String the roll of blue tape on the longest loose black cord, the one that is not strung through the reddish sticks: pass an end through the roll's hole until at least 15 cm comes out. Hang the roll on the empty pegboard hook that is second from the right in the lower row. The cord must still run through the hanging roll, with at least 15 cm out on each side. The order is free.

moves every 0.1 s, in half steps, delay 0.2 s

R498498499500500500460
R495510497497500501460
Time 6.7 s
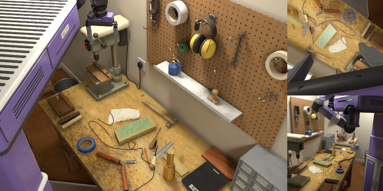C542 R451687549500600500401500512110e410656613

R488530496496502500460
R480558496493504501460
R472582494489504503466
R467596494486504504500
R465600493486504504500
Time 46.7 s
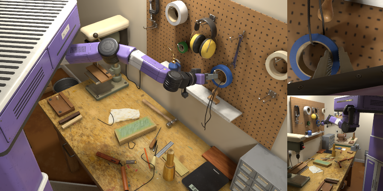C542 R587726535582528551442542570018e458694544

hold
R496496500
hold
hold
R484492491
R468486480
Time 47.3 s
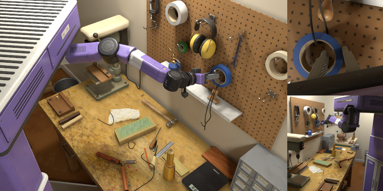C542 R587725535582528551442542570034e458694544

R448478465
R434474450
R425472441
R422470438
R435474447
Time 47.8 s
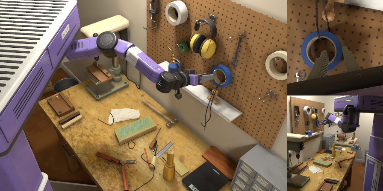C542 R577722528582528550442542570034e457686548

R453480461
R473488479
R489494492
hold
hold
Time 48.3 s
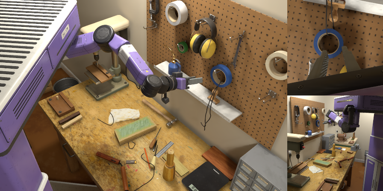C542 R562716516582528550442542570034e455679547

hold
hold
hold
hold
hold
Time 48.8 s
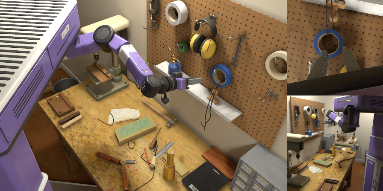C542 R562717516582528551442542570034e455679547

hold
hold
hold
hold
hold
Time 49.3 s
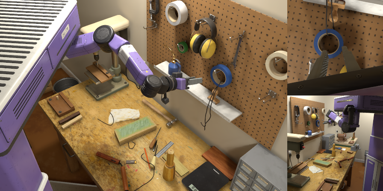C542 R562717516582528551442542570034e455679547

done
